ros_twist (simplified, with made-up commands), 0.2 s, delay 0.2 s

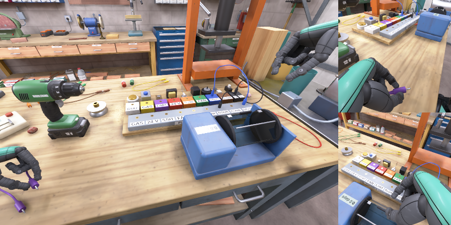R 432 -302 283, -14 46 -88, 96 29 0, 10, tips 15 29 124, 15 65 125, 7 44 74, -10 40 66, -21 39 59. L 318 337 53, -36 -57 -74, -82 57 -4, 2, tips 18 -34 124, 16 -58 125, 7 -44 66, -10 -42 59, -21 -41 54. Base. Head -4 33. Camera 142 -5 410, 77 -5 -64, -6 -100 1

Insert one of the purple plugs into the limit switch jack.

right_twist: {linear: {x: 0.000, y: 0.000, z: 0.000}, angular: {x: 0.00, y: 0.00, z: 0.00}}
right_gripper: {position: 0.010}
right_thumb: {thumb_x: 0.000, thumb_y: 0.000, thumb_z: 0.000}
right_index: {index_x: 0.000, index_y: 0.000, index_z: 0.000}
right_middle: {middle_x: 0.000, middle_y: 0.000, middle_z: 0.000}
right_ring: {ring_x: 0.000, ring_y: 0.000, ring_z: 0.000}
right_little: {little_x: 0.000, little_y: 0.000, little_z: 0.000}
left_twist: {linear: {x: 0.068, y: -0.157, z: 0.151}, angular: {x: 0.37, y: -0.29, z: -0.19}}
left_gripper: {position: 0.000}
left_thumb: {thumb_x: 0.002, thumb_y: -0.005, thumb_z: 0.000}
left_index: {index_x: 0.000, index_y: 0.000, index_z: 0.000}
left_middle: {middle_x: 0.000, middle_y: 0.000, middle_z: 0.000}
left_ring: {ring_x: 0.000, ring_y: 0.000, ring_z: 0.000}
left_little: {little_x: 0.000, little_y: 0.000, little_z: 0.000}
cmd_vel: {linear: {x: 0.000, y: 0.000}, angular: {z: 0.00}}
head: {pan: 0.00, tilt: 0.00}
